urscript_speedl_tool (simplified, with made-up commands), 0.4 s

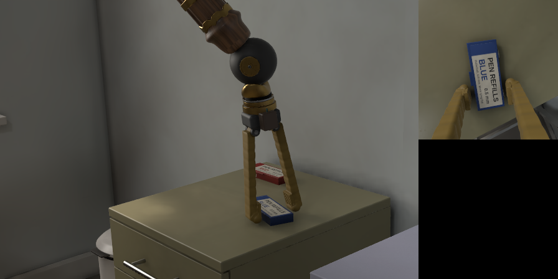R 111 527 1408, 10 99 4, 93 -11 35, 70. Camera 555, -1 25 97, 100 5 0

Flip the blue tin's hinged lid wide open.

speedl(in_tool([0.000, -0.001, 0.000, 0.02, 0.00, 0.00]), a=5)
rq_move(127)
